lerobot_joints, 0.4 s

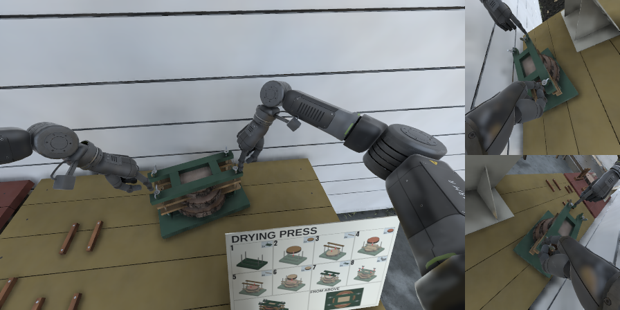R joints 79 26 -79 74 100 -84 -69, 494 -93 216, 10 -21 -97, -41 88 -23, 0, tips 32 78 94, 29 110 121, 6 40 64, -10 37 59, -22 37 55. L joints -48 117 29 114 114 -42 -36, 376 297 216, -9 21 -97, -41 89 22, 0, tips 33 -78 94, 28 -110 122, 5 -40 64, -10 -37 59, -22 -37 55. Torso joints 392. Base. Camera 72 -1 684, 68 -3 -73, -4 -100 0
{"right_j1.pos": 78.6, "right_j2.pos": 25.6, "right_j3.pos": -78.5, "right_j4.pos": 73.7, "right_j5.pos": 100.4, "right_j6.pos": -84.3, "right_j7.pos": -68.7, "right_grip.pos": 0, "right_thumb_x.pos": 32.3, "right_thumb_y.pos": 78.3, "right_thumb_z.pos": 94.3, "right_index_x.pos": 29.1, "right_index_y.pos": 109.6, "right_index_z.pos": 121.4, "right_middle_x.pos": 5.6, "right_middle_y.pos": 40.1, "right_middle_z.pos": 64.1, "right_ring_x.pos": -9.9, "right_ring_y.pos": 37.5, "right_ring_z.pos": 58.9, "right_little_x.pos": -22.2, "right_little_y.pos": 37.5, "right_little_z.pos": 54.7, "left_j1.pos": -48.1, "left_j2.pos": 117.3, "left_j3.pos": 28.9, "left_j4.pos": 113.7, "left_j5.pos": 113.8, "left_j6.pos": -41.8, "left_j7.pos": -35.8, "left_grip.pos": 0, "left_thumb_x.pos": 32.8, "left_thumb_y.pos": -78.0, "left_thumb_z.pos": 94.3, "left_index_x.pos": 28.4, "left_index_y.pos": -109.8, "left_index_z.pos": 121.6, "left_middle_x.pos": 5.5, "left_middle_y.pos": -40.0, "left_middle_z.pos": 64.0, "left_ring_x.pos": -9.8, "left_ring_y.pos": -37.5, "left_ring_z.pos": 58.7, "left_little_x.pos": -21.9, "left_little_y.pos": -37.1, "left_little_z.pos": 54.9, "t1.pos": 392.1, "forward.pos": 0.0, "left.pos": 0.0, "turn_left.pos": 0.0}

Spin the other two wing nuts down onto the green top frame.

{"right_j1.pos": 78.1, "right_j2.pos": 24.1, "right_j3.pos": -78.7, "right_j4.pos": 75.5, "right_j5.pos": 99.4, "right_j6.pos": -83.1, "right_j7.pos": -65.6, "right_grip.pos": 0, "right_thumb_x.pos": 32.2, "right_thumb_y.pos": 78.4, "right_thumb_z.pos": 94.2, "right_index_x.pos": 29.1, "right_index_y.pos": 109.6, "right_index_z.pos": 121.4, "right_middle_x.pos": 5.6, "right_middle_y.pos": 40.1, "right_middle_z.pos": 64.0, "right_ring_x.pos": -9.9, "right_ring_y.pos": 37.5, "right_ring_z.pos": 58.7, "right_little_x.pos": -21.8, "right_little_y.pos": 37.5, "right_little_z.pos": 54.9, "left_j1.pos": -51.0, "left_j2.pos": 121.8, "left_j3.pos": 30.5, "left_j4.pos": 113.1, "left_j5.pos": 114.2, "left_j6.pos": -38.6, "left_j7.pos": -33.2, "left_grip.pos": 0, "left_thumb_x.pos": 32.8, "left_thumb_y.pos": -78.2, "left_thumb_z.pos": 94.5, "left_index_x.pos": 28.4, "left_index_y.pos": -109.8, "left_index_z.pos": 121.6, "left_middle_x.pos": 5.5, "left_middle_y.pos": -39.9, "left_middle_z.pos": 63.9, "left_ring_x.pos": -9.8, "left_ring_y.pos": -37.5, "left_ring_z.pos": 58.5, "left_little_x.pos": -21.8, "left_little_y.pos": -37.4, "left_little_z.pos": 55.0, "t1.pos": 392.1, "forward.pos": 0.0, "left.pos": 0.0, "turn_left.pos": 0.0}
